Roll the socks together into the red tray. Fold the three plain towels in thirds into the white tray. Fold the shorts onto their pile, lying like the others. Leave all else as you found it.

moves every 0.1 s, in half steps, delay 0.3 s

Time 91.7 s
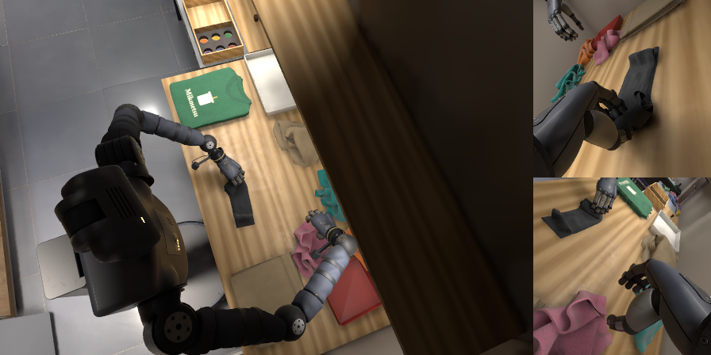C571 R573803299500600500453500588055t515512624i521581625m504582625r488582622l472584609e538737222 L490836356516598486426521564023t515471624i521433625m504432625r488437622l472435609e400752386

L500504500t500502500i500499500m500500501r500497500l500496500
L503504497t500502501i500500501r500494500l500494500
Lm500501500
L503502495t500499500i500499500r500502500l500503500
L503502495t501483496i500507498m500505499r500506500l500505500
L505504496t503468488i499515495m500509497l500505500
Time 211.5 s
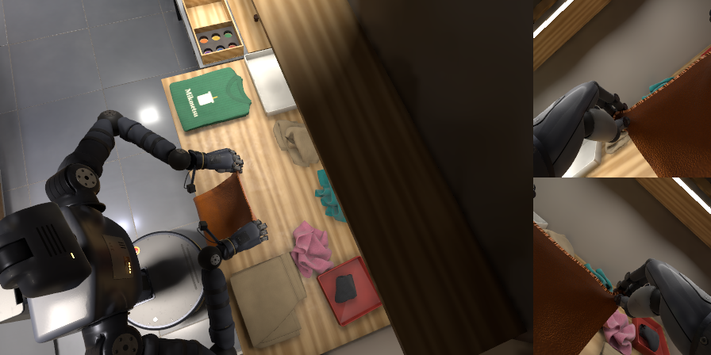C571 R517774294541587527573451547000t517547622i523558627m504553625r488548622l472555608e489769192 L496774348549587507414550487000t517453621i523443626m504447624r487450622l472449609e382758382

hold
hold
hold
hold
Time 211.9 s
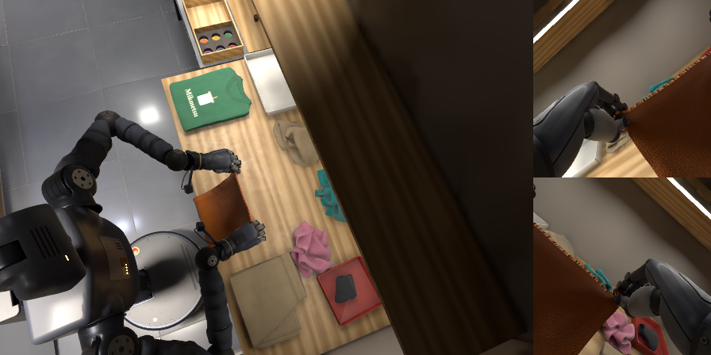C571 R515773294542587527573450547000t517547622i523558627m504552625r488548622l472555608e489769192 L495773347549587507414550487000t517453621i523443626m504447624r487450622l472449609e382758382

hold
hold
hold
hold
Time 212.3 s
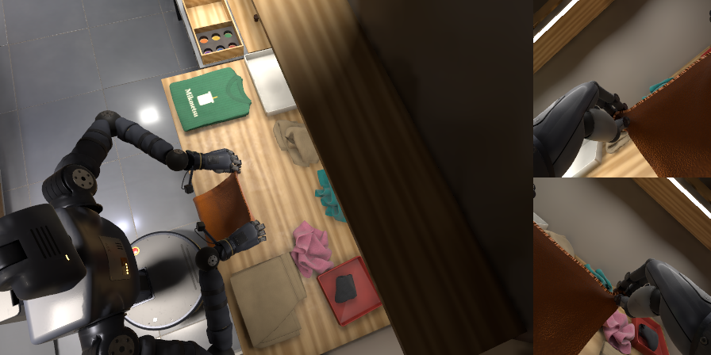C571 R515773293542587527573450547000t517547622i523558627m504552625r488548622l472555608e489769192 L495773347550587507414550487000t517453621i523443626m504447624r487450622l472449609e382758382

hold
hold
hold
hold
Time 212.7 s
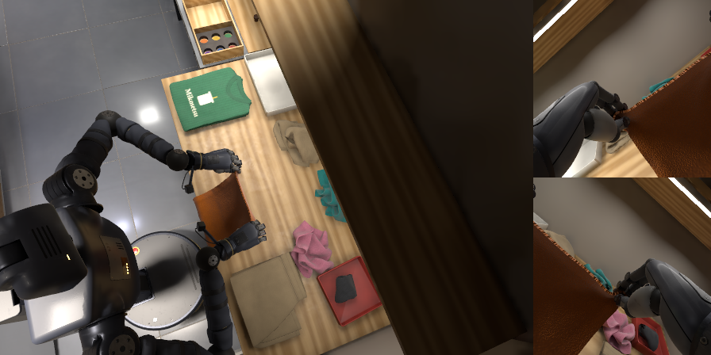C571 R515773294542587527573450547000t517547622i523558627m504552625r488548622l472555608e489769192 L495773347549587507414550487000t517453621i523443626m504447624r487450622l472449609e382758382

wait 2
R503506500 L504506502
R507512502 L508512503
R514520504 L514520504
R518528505 L518526505
R522534507 L522534507
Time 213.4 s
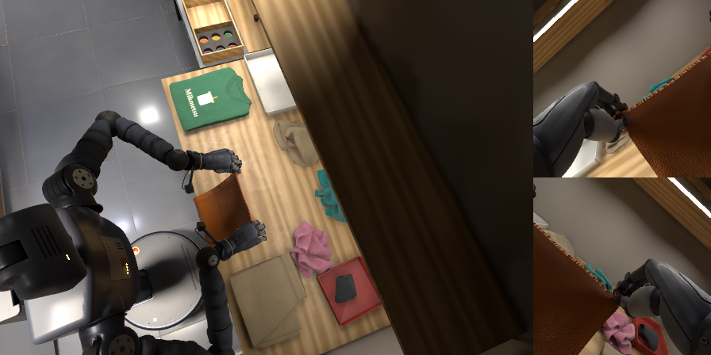C571 R515774294542587527573450547000t517547622i523558627m504552625r488548622l472555608e489769192 L495774347550587507414550487000t517453621i523443626m504447624r487450622l472449609e382759382

R524536509 L524536509
R524536509 L524536509
R524536509 L525536507
R524534509500502500500 L526534509
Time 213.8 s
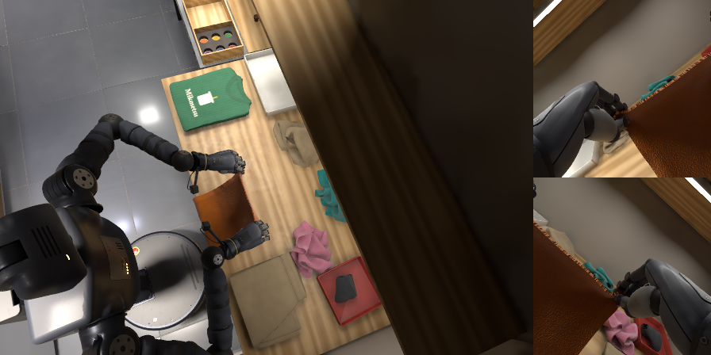C571 R519779295542587527573450547000t517547622i523558627m504553625r488548622l472555608e488771191 L499779349549587507414550487000t517453621i523443626m504447624r487450622l472449609e383762380

R525534510e500502506 L526534509502500499500
R526536509 L526534512
R526534509 L525534510
R525534510 L526534512
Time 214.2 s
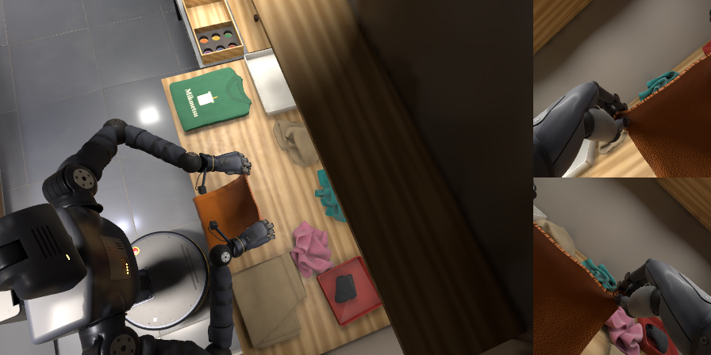C571 R524787297542587527573450547000t517547622i523558627m504553625r488548622l472555608e486772192 L504787350549587507414550487000t517453621i523443626m504447624r487450622l472449609e386766377

R525534510 L526534512
R528534510 L526534512
R528534510 L526532509
R525530510 L525530510
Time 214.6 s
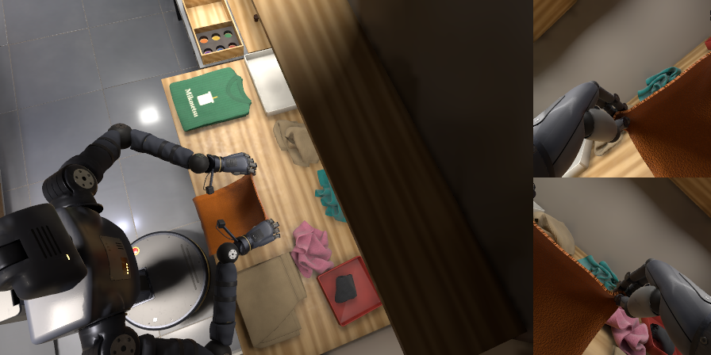C571 R530795299542587527573450546000t517547622i523558627m504553625r488548622l472555608e486773194 L510795353550586508414550487000t517453621i523443626m504447624r487450622l472449609e390769375

R522526510 L522526510
R518520505 L517520507
R513512502e504498505 L512512505
R505506503e504496502 L507506502
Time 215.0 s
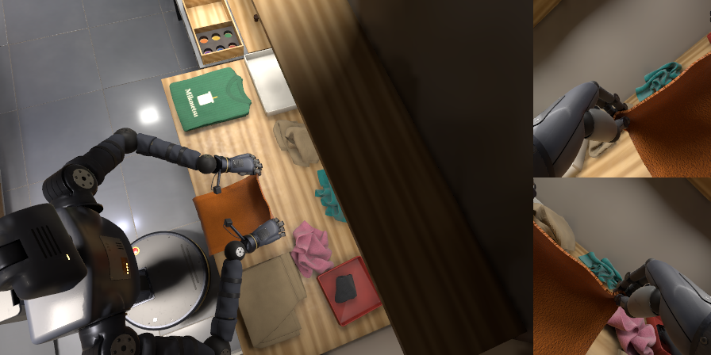C571 R536802302542587527573450546000t517547622i523558627m504553625r488548622l472555608e485775197 L516802355550587508414550487000t517453621i523443626m504447624r487450622l472449609e393772372

hold
hold
hold
hold
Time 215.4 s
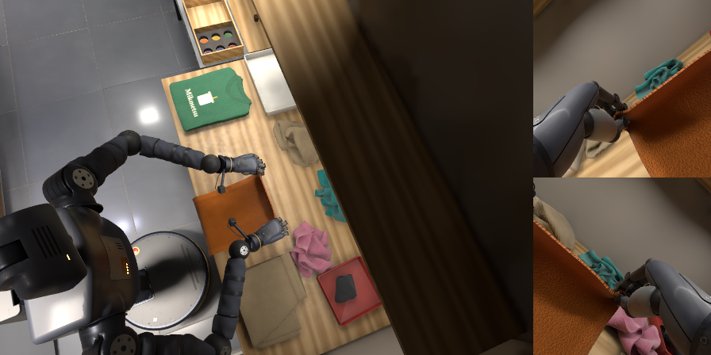C571 R539805303542587527573450546000t517547622i523558627m504553625r488548622l472555608e486774198 L519805357550586508414550487000t517453621i523443626m504447624r487450622l472449609e396773370

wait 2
R493500495502500499500 L493500498
R486502493 L485502495500500497500
R476506491500500497500 L476506491
R470508487502500496500 L468508488500500497500e469508498
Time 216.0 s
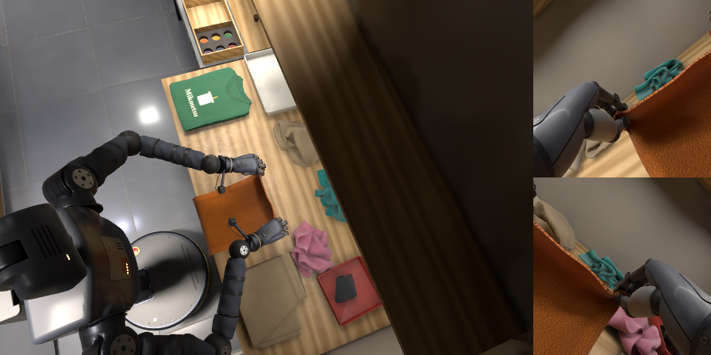C571 R538805303542587527573450546000t517547622i523558627m504553625r488548622l472555608e486774198 L518805356550586508414550487000t517453621i523443626m504447624r487450622l472449609e396773370

R463512485503500495500 L463510485500500494500e462510496
R461512483503500495500 L460512485502500493500e458516489
R459512483502500496500 L460514485500500494500e457518484
R459512483502500496500 L460514485500500494500
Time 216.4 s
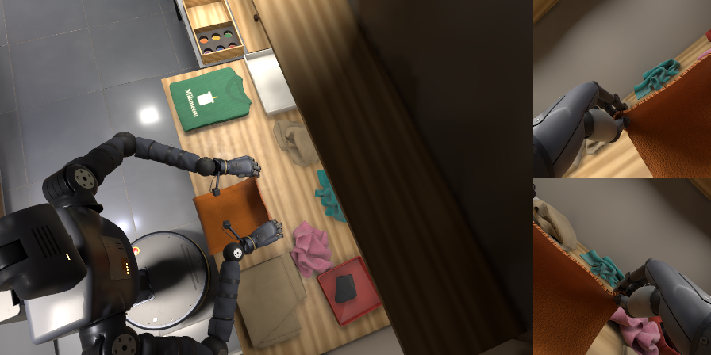C571 R533807300544585528572448545000t517548622i523558627m504553625r488548622l472555608e483777196 L513807354552585508416552487000t517453621i523443626m504447624r487450622l472449609e391774369

R460514485503500495500 L460514482
R460516485 L460514482502500496500
R460516485502500496500e477510480 L460514485500500494500
R461516483502500496500e480508480 L460516485500502494500
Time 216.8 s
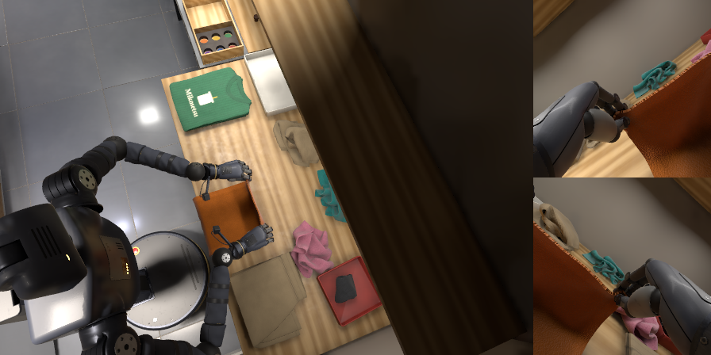C571 R524809297547583530570444545000t517548622i523558627m504552625r488548622l472555608e478780191 L504810351555583508418556487000t517453621i523443626m504447624r487450622l472449609e382778366

R461518483503500497500 L461518483
R463518485505500496500 L463520485502500496500
R464520486503500495500 L466522485500500494500
R467524486502500496500 L467524486500500494500
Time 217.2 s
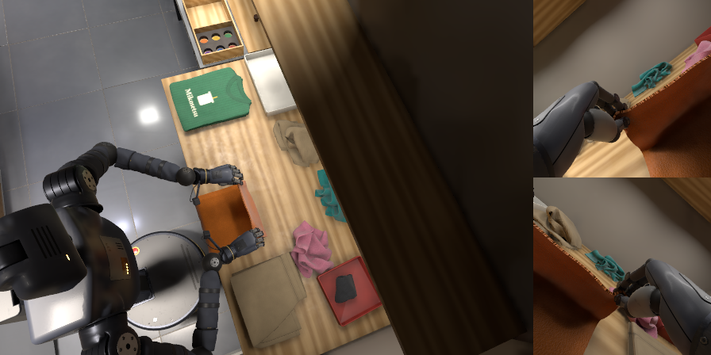C571 R516813293550581531568441543000t517548622i523558627m504552625r488548622l472555608e472783187 L496813347558581509420559488000t517453621i523443626m504447624r487450622l472449609e372781361

R468530488502500496500 L470528487
R468532488 L470532487500500497500
R471534488502500496500e482506492 L471534488500500494500
R474534488 L472536490
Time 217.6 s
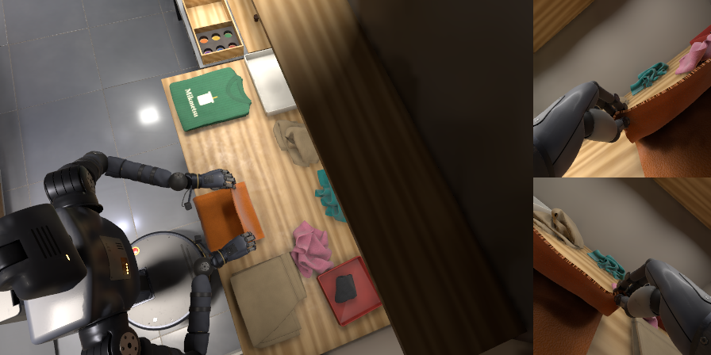C571 R509817290552579533567438542000t517547622i523558627m504552625r488548622l472555608e466786183 L489818344561579509422562489000t517453621i523443626m504447624r487450622l472449609e363785353

R475536490502500499500 L475536490500500497500
R476536491502500499500 L478536490
R479536492 L479534492
R483532493 L483532493
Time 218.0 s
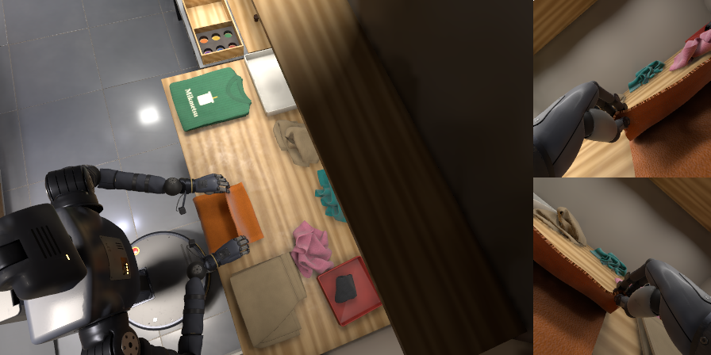C571 R503825288554577534565436541000t517547622i523558627m504552625r488548622l472555608e462787182 L483825342563577509424564489000t517453621i523443626m504447624r487450622l472449609e356789341

R489526496 L489526496
R492518497 L493518498
R496508498 L496508498
hold
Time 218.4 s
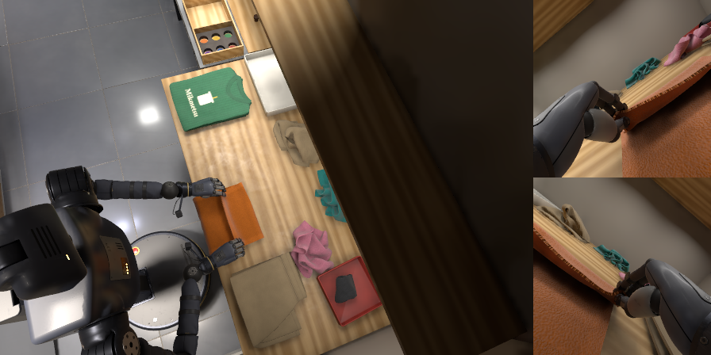C571 R499832286555576534565436541000t517547622i523558627m504552625r488548622l472555608e457789181 L478832340563577509424564489000t517453621i523443626m504447624r487450622l472449609e353791330

R500500500 L500500500
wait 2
R498500504 L500500503
R498500507 L498500507
R498502507 L497500508
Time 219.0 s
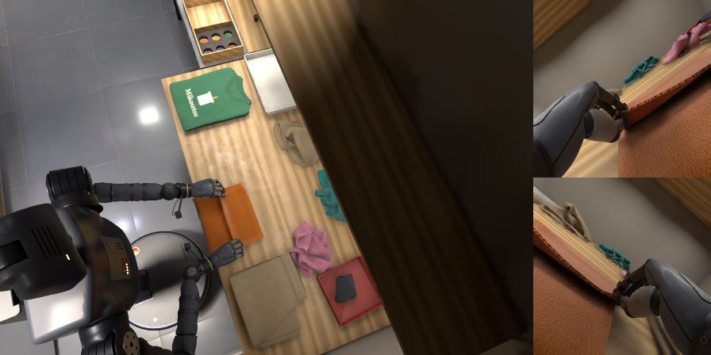C571 R498834286555577534565436541000t517547622i523558627m504552625r488548622l472555608e456790181 L478834340563577509424564489000t517453621i523443626m504447624r487450622l472449609e353792326

R497502505 L497500505
R495500504 L497500503
R497500503 L497500503t504469481
Rt499508497i498487495m500497498r500502500l500501501 Lt502477488i497520492m501506497r500499500l500498500
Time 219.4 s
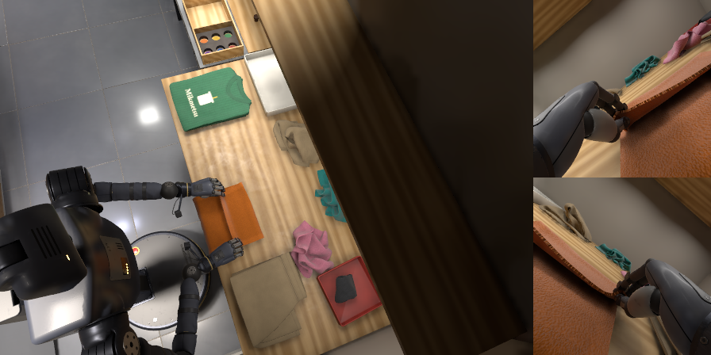C571 R497834287554577534565436541000t517547622i523558627m504552625r488548622l472555608e456790182 L477834341563577509424564489000t517453621i523443626m504447624r487450622l472449609e352792327

R498498501t498498500i498493497m500500499r500505500l500502501 Lt499494498i497510497m500501499r500496500l500496500
Rt498492502i498496498m500503500r500508500l500502500 Lt497507502i496503499m500498501r500494500l499494500
Rt498490502 Lt495508503i494502499m500496502l500495500
Rt497489503m501503500l500501500 Lt498509503i497503499m500496502
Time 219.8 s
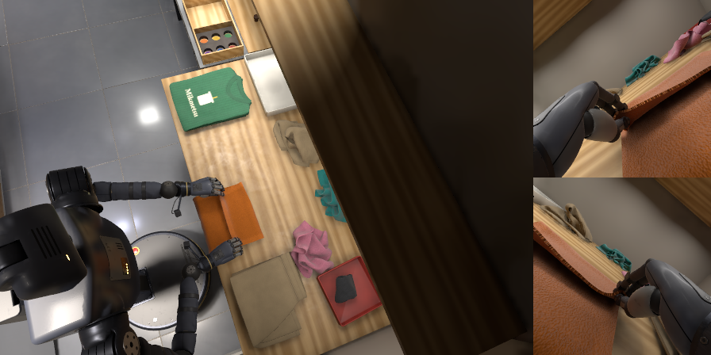C571 R497834287555577534565436541000t517547622i523558627m504552625r488548622l472556609e456790183 L477834341563577509424564489000t519454622i525443626m504447624r487450622l472448609e352792327

Rt498489501i499499498m501506500r500505500l500504500 Lt498510502i497499499m500493501r500495500l501495500
R499498498t499492500i499504499m500506500r500505500l500505500 L500498500t500507500i498496499m500492501r500495500l500495500
R499496498t500497500i500505501m500504501 L497494500t501502500i499498499r500497500l500497500
R499494498t501493500i500510501m500508500r500509500l500509500 L497492500t501507500i499491499m501487500r500491500l500491500
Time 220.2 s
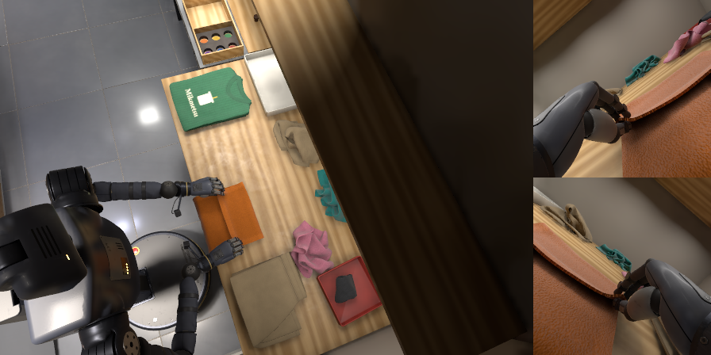C571 R497834288555577534565436541002t515538624i521556625m504555625r488556622l472557609e456790183 L477834341563577509424564489002t515462625i522444626m504445625r487445622l472442609e352792327

R499494498t501495500 L497494500t501506500i499491499m501487500
Ri500506500 L499496498i500491499m501489499
R500498500 Lt500502499i501497500m500500499
Li502501501m499505500
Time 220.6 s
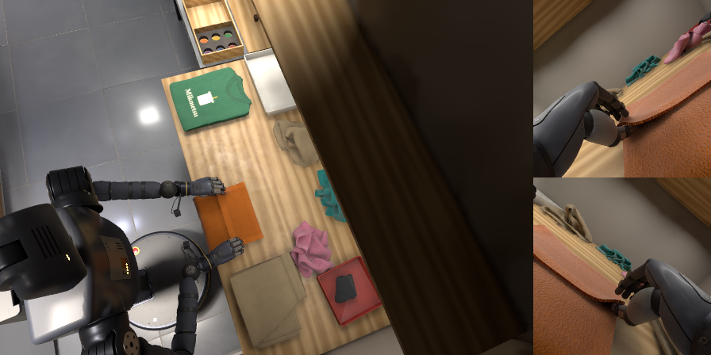C571 R496833287555577534565436541016t515531625i521561625m504562626r488562622l472564609e456790183 L476833341563577509424564489016t515468625i520438625m504436626r487439622l472436609e351791328

hold
Rt500498500i500502500m500502500r500502500l500502500 Lt500502500i501500501m500501500r500498500l500498500
R490496498502500499500 L493496498500500497500
R482492495503500497500t500496500i500504500m500504500r500504500l500504500 L482492495500500494500t500505500i500496500m500496500r500495500l500495500
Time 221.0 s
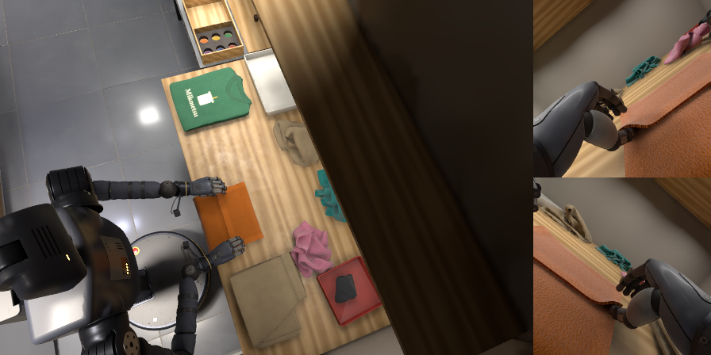C571 R496833287555577534565436541025t515527624i521567625m504567625r488568622l473570609e456790182 L476833341563577509424564489028t515473624i520431625m504429625r487432622l472430609e351791328

R469488492505500493500t500496500m500504500l500504500 L470488489501500492500
R458488489505500490500t500496500i500503500r500503500l500504500e485502489 L461486486502500490500t500504500i500497500m500497500r500496500l500497500
R451490487506500489500t500495500i500505500m500505500r500505500l500505500 L453490483502498487500t500504500i500496500m500496500r500496500l500496500e473494402
R447496485508500488500i500504500m500503500r500504500l500503500 L447496482502498485500t500504500i500496500m500496500e481492384
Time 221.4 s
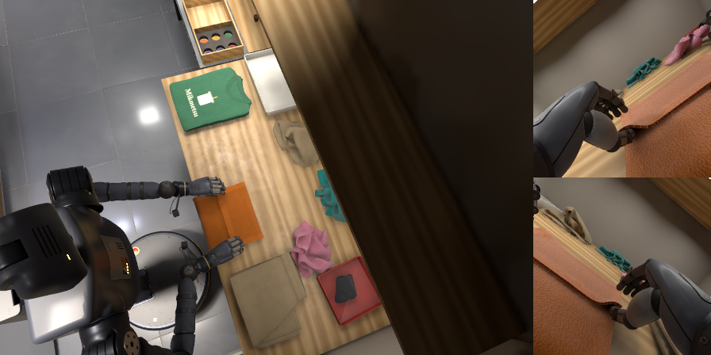C571 R495832287555576535564435540030t515525624i521570625m504570625r488570622l473572609e455790182 L475832341565576509425565489031t515476624i521430626m504430625r487430622l472427609e349791325

R440500483508502485500t500494500i500505500m500505500r500505500l500505500 L442500479502498485500t500505500i500495500m500495500r500495500l500495500e488486383
R436502482508502485500t500496500l500503500 L439502479503498482500r500497500e488480407
R436504482510502484500t500495500i500505500m500505500r500505500l500505500 L436504479503498482500t500505500i500495500m500495500r500495500l500496500e483476435
R439506482510502484500i500503500r500503500 L439506479503498482500i500497500m500497500l500497500e479476460
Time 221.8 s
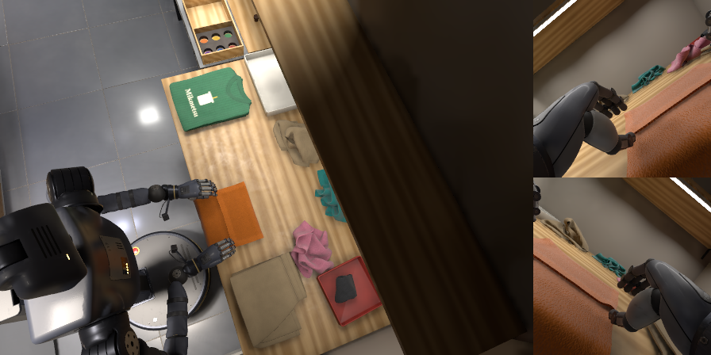C571 R486829285560570538560429537039t515520624i521574625m504574625r488575622l473577609e450791179 L467830338570570511430571489039t515480624i521426625m504426625r487425622l472423609e344790306

R443508483508502485500t500495500i500505500m500505500r500505500l500503500 L446508481503498482500t500505500i500495500m500495500r500495500l501497500e482482476
R450508485509504486500i500503500m500503500r500503500l500503500 L451510484503496482500m500497500l500497500e487486485
R458512489510504484500t500495500i500505500m500504500r500505500 L460512485501498480500t500505500i500496500m500496500r500496500l501498501e493494492
R464520492510502481500m500503500l500504500 L467518486503498479500i500497500m500497500l500496500e504504502
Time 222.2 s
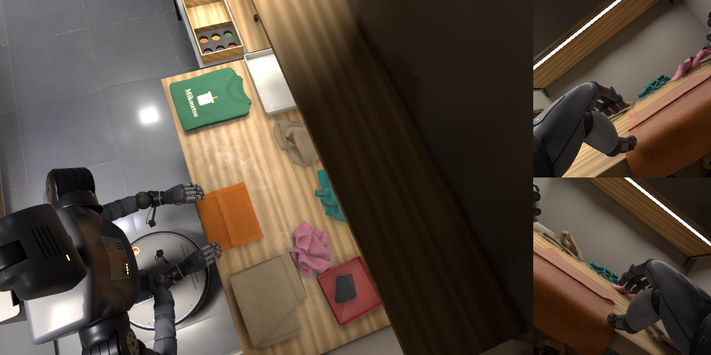C571 R472830280569559542550419531051t515514624i521580625m504580625r488581622l473583609e443793178 L452830332579559513442581491051t515486624i521420625m504420625r487419622l472418609e340785290

R471534494511502479500t500496500i500504500m500504500r500504500l500504500 L472534490504498478500t500504500i500496500m500496500r500496500l500496500e517516514
R475548495513504478500t500497500i500503500m500504500r500503500l500504500 L476548491505496475500m500497500l500496499e531526526
R480556496511504479500t500497500i500503500r500503500 L483556493503496476500t500503500i500497500m500497500r500497500e538534541
R485558498510502484500t500497500m500502500l500501500 L488558495504498480500l500499500e543534550
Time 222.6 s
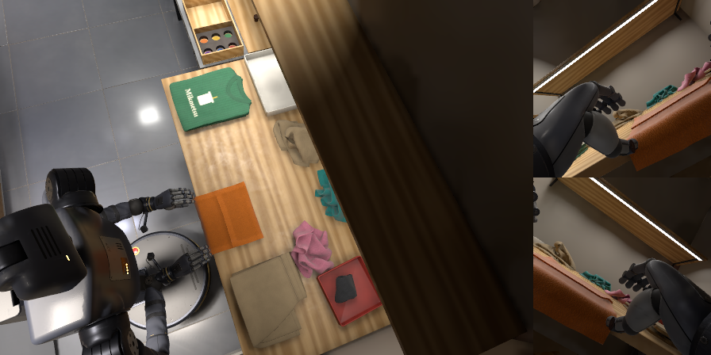C571 R462832277577546544540411524061t515509624i521585626m504585625r488586622l473587609e437795182 L443832329587546517454589491061t515491624i521415625m504415625r487415622l473413609e339783288

R492548499505502488500 L492550497504498486500m500498500l499497499e544530538
R497534500503502492500 L494534500502498490500m500499500
R500518497502502496500 L499516498r501499500
L500506500
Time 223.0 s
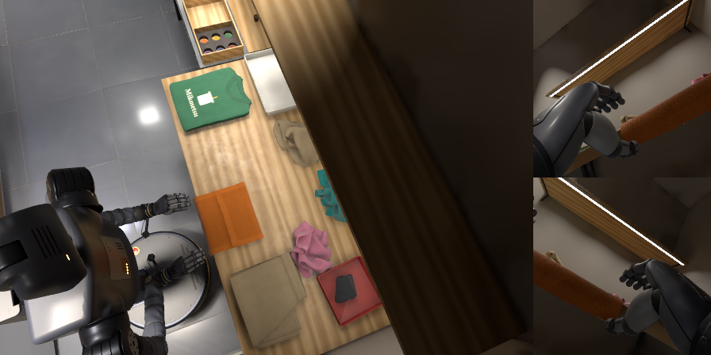C571 R458843276583530546527405514068t515505624i521589626m504588625r487589622l473590609e431798194 L439842327593530520471595494068t515495624i521412626m504412625r487411622l473412609e347790296

hold
L500500500
R501500502
R504500502 L504500502
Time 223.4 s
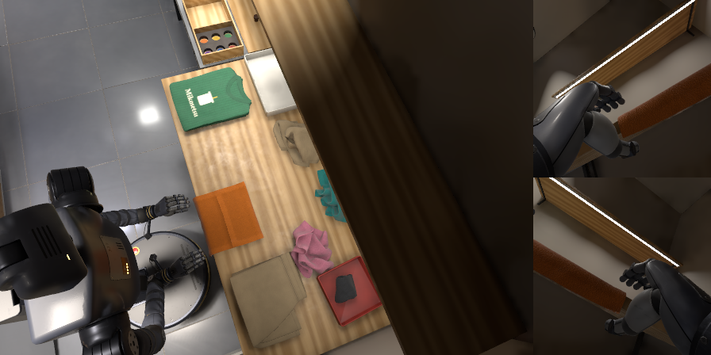C571 R457847276585525546522403512069t515504624i521589626m504589625r487589622l473591609e428799201 L439847327594525521475597495069t514495624i521411626m504411625r488410622l472409608e352793299

R508500503 L510500505
R517500507 L517498507e506504513
R522500510t500501500 L521498508
R525500510 L523500511
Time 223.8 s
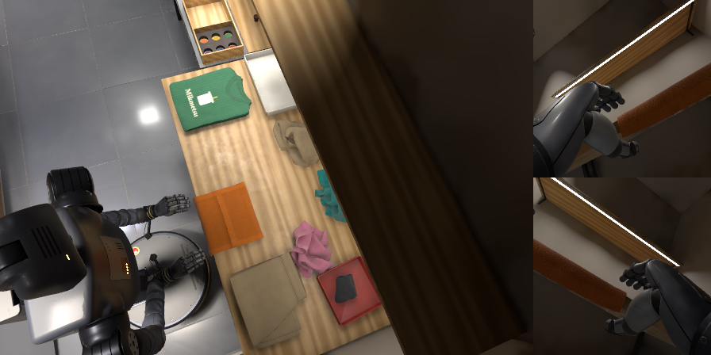C571 R458847276585526546523403512069t515504624i521589626m504589625r487589622l473591609e429799201 L439847327594526521475597495069t514495624i521411626m504411625r488410622l472409608e352793299

R528500510 L526500515
R529498512 L527500513
R529498512 L527500513m500501500r500501500
R525500510 L526498512
